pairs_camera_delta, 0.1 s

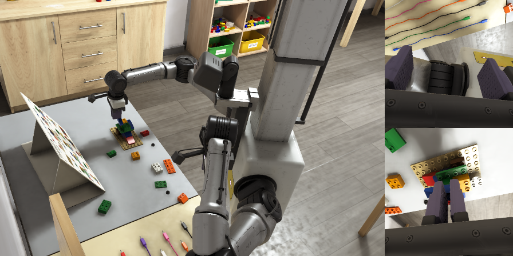R -333 -58 1643, -12 76 64, -42 -62 66, 8. L 49 141 1017, -12 76 63, -3 -64 77, 94. Base. Camera 1182, 11 -76 -64

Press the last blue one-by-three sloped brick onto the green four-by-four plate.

R: position x=-3 y=+0 z=+10 rotation rx=+1.2 ry=-4.8 rz=-4.3 grip=-8 | L: position x=+0 y=+0 z=+0 | base forward=+0 left=+0 turn_left=+0.0
